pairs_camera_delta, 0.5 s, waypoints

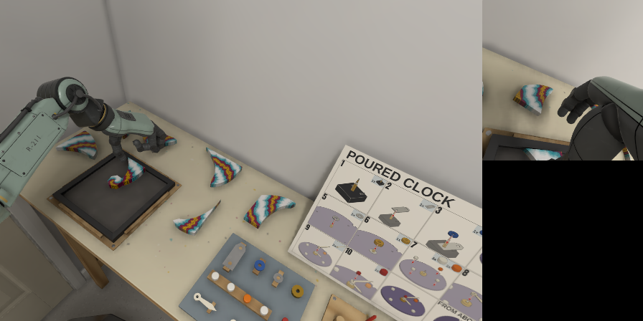R -287 -28 804, -10 68 73, 81 -37 45, 72, tips 20 11 149, 31 101 150, 8 101 150, -14 48 79. Base. Camera 666, 12 -68 -73

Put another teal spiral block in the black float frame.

position x=+10 y=-27 z=+27 rotation rx=+3.9 ry=-21.6 rz=-22.5 grip=+1 thumb thumb_x=+0 thumb_y=+0 thumb_z=+0 index index_x=+0 index_y=+0 index_z=+0 middle middle_x=+0 middle_y=+0 middle_z=+0 ring ring_x=+0 ring_y=+0 ring_z=+0
